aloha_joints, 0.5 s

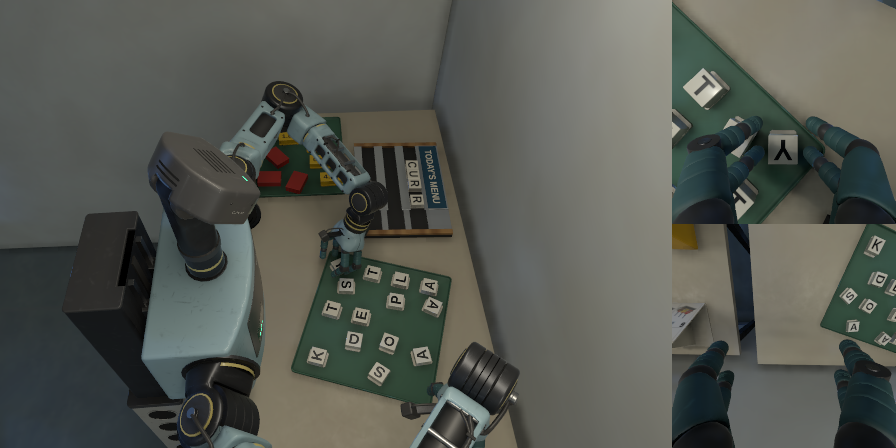R joints 120 60 -96 106 111 -106 -42, 427 -262 302, 0 0 -100, 0 100 0, 112, tips 19 -66 131, 19 66 131, -19 66 131, -19 -66 131. L joints 80 74 -101 127 97 -81 -16, 284 233 40, -35 -15 -92, -40 92 1, 44, tips 19 30 131, 19 -30 131, -19 -30 131, -19 30 131. Torso joints 683. Base. Camera 225 -491 1162, 5 60 -80, 100 -8 0
[1.390, 1.285, -1.756, 2.218, 1.693, -1.414, -0.271, 0.39, 0.019, 0.030, 0.131, 0.019, -0.030, 0.131, -0.019, -0.030, 0.131, -0.019, 0.030, 0.131, 2.102, 1.047, -1.667, 1.846, 1.931, -1.847, -0.735, 1.00, 0.019, -0.066, 0.131, 0.019, 0.066, 0.131, -0.019, 0.066, 0.131, -0.019, -0.066, 0.131, 0.683, 0.000, 0.000, 0.000]

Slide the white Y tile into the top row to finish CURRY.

[1.372, 1.276, -1.764, 2.206, 1.673, -1.394, -0.275, 0.39, 0.019, 0.030, 0.131, 0.019, -0.030, 0.131, -0.019, -0.031, 0.131, -0.019, 0.030, 0.131, 2.102, 1.047, -1.667, 1.846, 1.931, -1.847, -0.734, 1.00, 0.019, -0.066, 0.131, 0.019, 0.066, 0.131, -0.019, 0.066, 0.131, -0.019, -0.066, 0.131, 0.683, 0.000, 0.000, 0.000]
